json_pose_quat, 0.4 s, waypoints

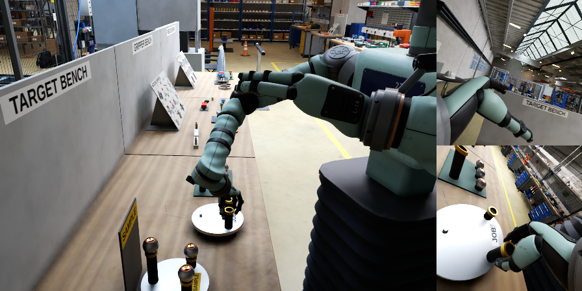R 380 -194 85, -1 1 -100, -89 -45 0, 32, tips 12 17 105, 20 61 106, 5 61 105. L 482 241 569, 19 -96 -23, -92 -10 -38, 81, tips 13 10 103, 18 -89 104, 3 -89 105. Base. Camera 677 619 672, -28 -88 -39, -96 29 2
{"right": {"position": [0.380, -0.194, 0.085], "rotation": [0.004, -0.850, 0.526, 0.006], "gripper": 0.032, "thumb": [0.012, 0.017, 0.105], "index": [0.020, 0.061, 0.106], "middle": [0.005, 0.061, 0.105]}, "left": {"position": [0.482, 0.241, 0.569], "rotation": [0.292, 0.496, -0.605, 0.549], "gripper": 0.081, "thumb": [0.013, 0.010, 0.103], "index": [0.018, -0.089, 0.104], "middle": [0.003, -0.089, 0.105]}, "base": [0.000, 0.000, 0.000]}

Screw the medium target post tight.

{"right": {"position": [0.382, -0.195, 0.085], "rotation": [0.000, -0.945, 0.327, 0.001], "gripper": 0.017, "thumb": [0.012, 0.023, 0.105], "index": [0.020, 0.050, 0.106], "middle": [0.005, 0.053, 0.106]}, "left": {"position": [0.482, 0.241, 0.568], "rotation": [0.291, 0.496, -0.606, 0.550]}, "base": [0.000, 0.001, 0.001]}
